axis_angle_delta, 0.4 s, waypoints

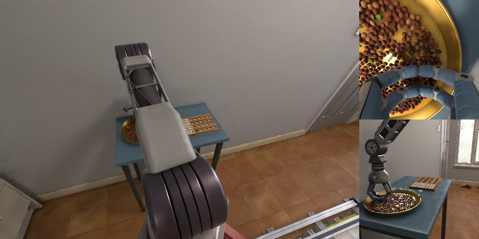R 691 -509 12, 2 2 -100, 80 -60 0, 0, tips 18 -7 130, 18 6 130, -18 7 130, -18 -6 130. Head -69 42. Camera 173 112 707, 27 -70 -67, -93 -36 0

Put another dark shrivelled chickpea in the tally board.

position: 0.0 0.1 -0.5; rotation: 0.20 -0.90 0.38 0.2; thumb: 0.0 -0.3 -0.1; index: 0.0 0.2 -0.1; middle: 0.0 0.1 -0.1; ring: 0.0 -0.2 0.0
